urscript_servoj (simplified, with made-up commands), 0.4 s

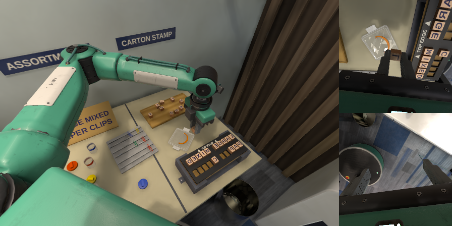R joints 31 123 -22 118 121 -87 12, 346 -531 307, 0 0 -100, 0 -100 0, 110. L joints 92 30 -93 113 91 -88 42, 498 69 118, 0 1 -100, -65 -76 -1, 21. Torso joints 471. Base. Head 22 45. Camera 129 28 564, 65 26 -71, 37 -93 0
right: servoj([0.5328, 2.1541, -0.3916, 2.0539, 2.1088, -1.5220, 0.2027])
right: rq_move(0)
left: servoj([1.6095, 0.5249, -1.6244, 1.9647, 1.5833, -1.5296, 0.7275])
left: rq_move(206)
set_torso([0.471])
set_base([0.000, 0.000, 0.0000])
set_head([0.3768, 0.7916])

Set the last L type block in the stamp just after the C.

right: servoj([0.5324, 2.1542, -0.3912, 2.0553, 2.1088, -1.5215, 0.2039])
left: servoj([1.5855, 0.3481, -1.6140, 2.0671, 1.5649, -1.5243, 1.0490])
left: rq_move(255)
set_base([0.000, 0.000, -0.0004])
set_head([0.3744, 0.7917])
